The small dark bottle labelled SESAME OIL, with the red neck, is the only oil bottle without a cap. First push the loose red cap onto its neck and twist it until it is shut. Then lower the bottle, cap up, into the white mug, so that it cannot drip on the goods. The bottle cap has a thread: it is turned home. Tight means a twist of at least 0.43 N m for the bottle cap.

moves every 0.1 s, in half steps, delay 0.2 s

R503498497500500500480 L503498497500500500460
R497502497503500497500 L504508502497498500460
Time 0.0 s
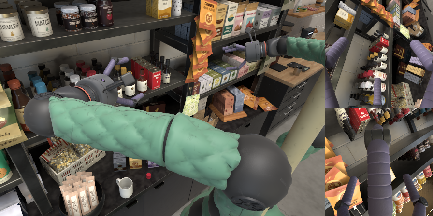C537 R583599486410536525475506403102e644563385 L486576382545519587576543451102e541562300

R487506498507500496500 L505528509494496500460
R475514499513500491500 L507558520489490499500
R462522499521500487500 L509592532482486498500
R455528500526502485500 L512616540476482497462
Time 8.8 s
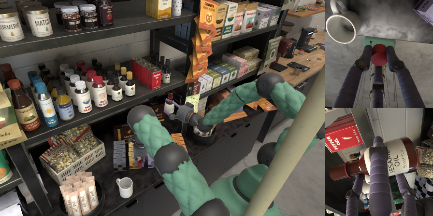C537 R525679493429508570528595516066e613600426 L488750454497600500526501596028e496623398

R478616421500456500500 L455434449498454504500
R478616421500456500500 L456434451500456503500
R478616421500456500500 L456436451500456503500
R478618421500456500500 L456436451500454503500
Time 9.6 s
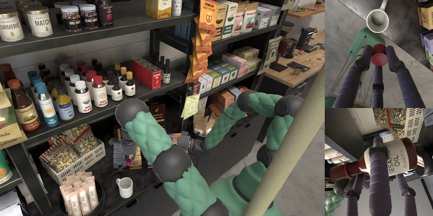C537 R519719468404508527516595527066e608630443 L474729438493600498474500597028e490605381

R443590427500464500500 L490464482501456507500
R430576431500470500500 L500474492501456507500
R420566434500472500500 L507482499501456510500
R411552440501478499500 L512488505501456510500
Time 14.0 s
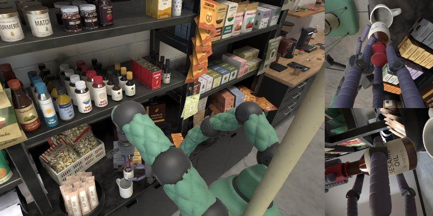C537 R474750437402509485504595532066e573666440 L474731438501600500410501543028e489606379

L504500499501548501500
L504500499501580501500
L503500497500598500500
L503500497500604500500
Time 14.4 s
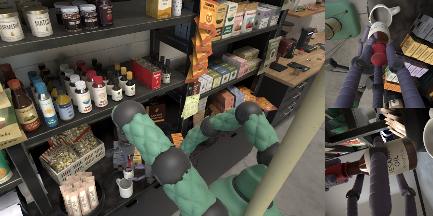C537 R474750437401509485504595532066e573666440 L474730438500600500417500555028e489606379

L503500497501604499500
L503502497501604499500
L506502498500606500500
L506500498501606501500
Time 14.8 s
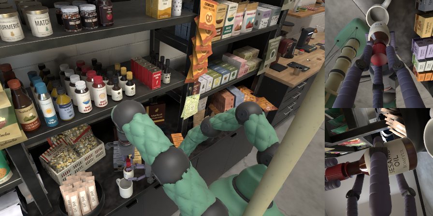C537 R474750437401509485504595532066e574666440 L474730439500600500460500592028e488605379

L506500498501606501500
L506502498500606500500
L504504496500606500500
L504504496500606500500
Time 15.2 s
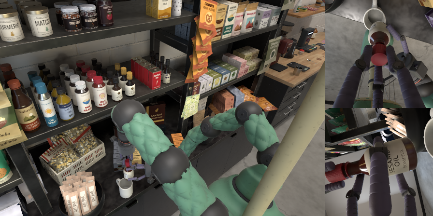C537 R475750437401509485503595532066e574666440 L474730439500600501519499598028e488605379

L503504497500604500500
L504502496500604500500
L504502496500604500500
L504504496500606500500
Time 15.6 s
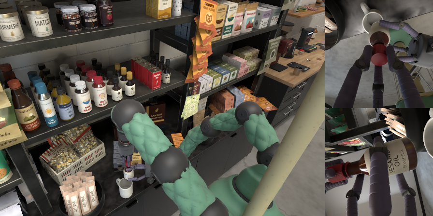C537 R475750437401509485504595532066e574666440 L474731439500600501571500571028e488605380

L504504496500606500500
L504504496500606500500
L504504496500606500500
L504504496500606500500
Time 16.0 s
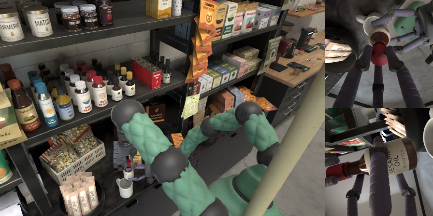C537 R475750437402509485504595532066e573666440 L474731439500600501598500519028e488605380

L504504496500606500500
L504504496500604500500
L504506496500604500500
L503506495500606500500
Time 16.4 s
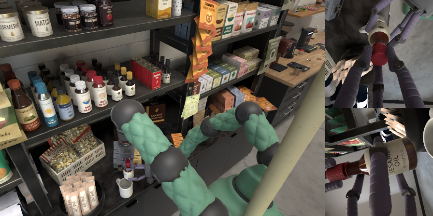C537 R474750437402509485504595532066e573666440 L474731439500600501592500460028e488605380

L503504495500606500500
L503504495501606501500
L504504496501606501500
L504504496501606501500
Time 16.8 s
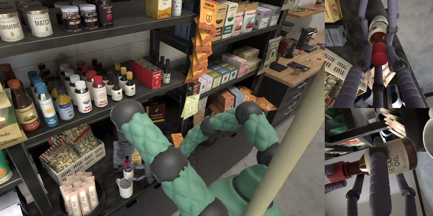C537 R474750437402510485504595532066e573666440 L474731439501600501554500416028e487605380

L504504496500604500500
L504504496500596500500
L503502495500582500500
L503502495500558500500
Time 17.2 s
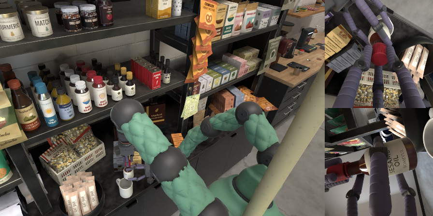C537 R474750437402510485504595532066e573666440 L474731439501600501498501400028e487605380

hold
hold
hold
hold
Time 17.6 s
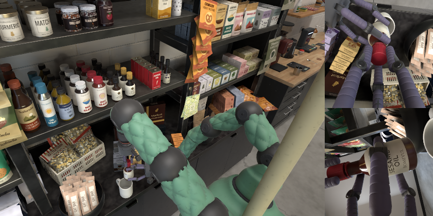C537 R474750437401509487505595532066e573666439 L474731439501600501469501405027e487605380

R503494500500496503517
hold
hold
hold
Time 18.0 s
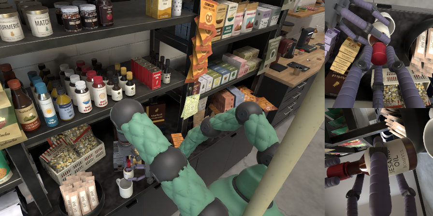C537 R474750437401509487504595532066e573666439 L474731439501600501469501405027e487605380

hold
R504498496
hold
R503496495
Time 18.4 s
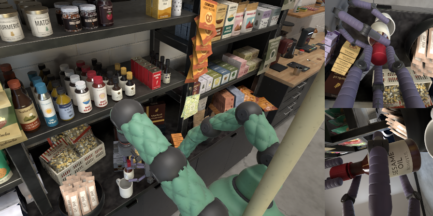C537 R474750438401508485503595532083e573666440 L474732438501600501467501406027e487605380

R506496492
R519496494 L499498499
R538498498499500499500 L496498498
R566498505500498494500 L489500497500500503500
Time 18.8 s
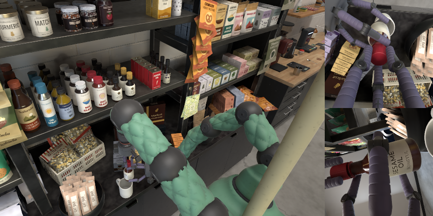C537 R475750437401508485503595532083e573666440 L474732438501600500467501406027e487605380

R589496512502496490500 L486504496
R594494515504492480500 L485512495
R587492516506488471500 L486518496499500501500
R574492517509484462500 L489520497
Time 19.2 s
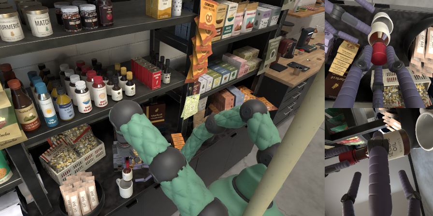C537 R485750438402512484506594533083e579663443 L472733438500600500467500406027e486606380

R566492517509484459500e540418515 L489520497
R560490516510482457500 L493518495
R557490516508484458500 L495514497
R549492513508486464500 L499510499
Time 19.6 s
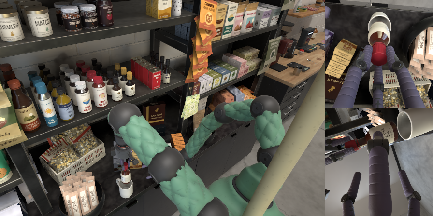C537 R497749442408532478522590538083e588651448 L470737438500600499467499406027e485610381

R539494511507490472500 L501506499
R525494507505492482500 L501502499
hold
hold
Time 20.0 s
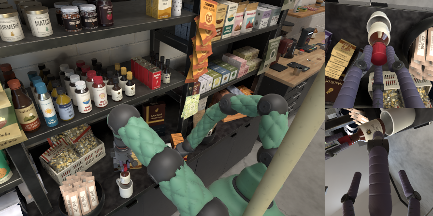C537 R505748444417550474536582544083e592639449 L469740438500600499467499406027e484612382

hold
hold
hold
hold
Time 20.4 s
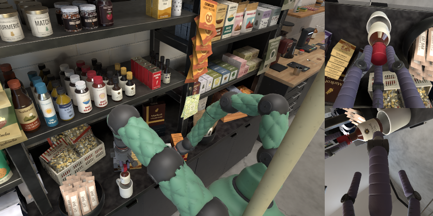C537 R506748445419552473537581546083e592637450 L469740438500600499467499406027e484612382

hold
L503494497
hold
hold
hold
